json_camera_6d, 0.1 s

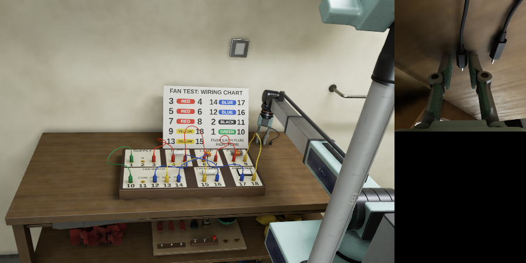R 326 48 1752, -16 95 27, 95 22 -22, 24. Base. Camera 884, 9 -87 -49
{"arm": {"position": [0.326, 0.048, 1.752], "rotation": [0.266, -0.223, 0.938, 0.951, 0.222, -0.217], "gripper": 0.024}, "base": [0.000, 0.000, 0.000]}

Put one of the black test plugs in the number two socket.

{"arm": {"position": [0.326, 0.048, 1.752], "rotation": [0.266, -0.223, 0.938, 0.951, 0.222, -0.217], "gripper": 0.000}, "base": [0.000, 0.000, 0.000]}
